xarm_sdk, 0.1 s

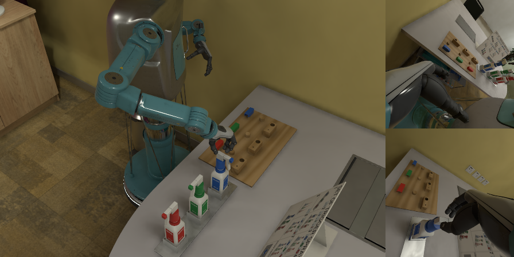R 366 -477 253, 0 -1 -100, 83 55 0, 23, tips 15 28 124, 21 65 125, 4 66 125. L 190 133 183, -32 -92 -22, -80 14 58, 96, tips 15 12 123, 21 -106 124, 4 -106 125. Base. Camera 428 -1448 1281, -12 71 -69, 99 16 -1
right.set_servo_cartesian([366.1, -477.2, 252.7, -179.7, 0.2, 123.4])
right.set_gripper_position(203)
right.move_thumb(15.1, 27.8, 124.5)
right.move_index(20.8, 65.5, 125.0)
right.move_middle(4.3, 66.0, 125.2)
left.set_servo_cartesian([190.2, 132.6, 183.3, 111.0, -51.8, -36.0])
left.set_gripper_position(850)
left.move_thumb(15.2, 12.0, 123.1)
left.move_index(21.2, -105.7, 124.2)
left.move_middle(4.1, -106.2, 125.3)
base.move(0.0, 0.0, 0.0)

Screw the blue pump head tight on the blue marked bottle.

right.set_servo_cartesian([365.9, -476.8, 248.9, -179.9, 0.0, 143.6])
right.set_gripper_position(204)
right.move_thumb(15.0, 27.4, 123.7)
left.set_servo_cartesian([190.6, 132.5, 183.0, 111.0, -51.8, -36.0])
base.move(-0.2, 0.0, 0.0)
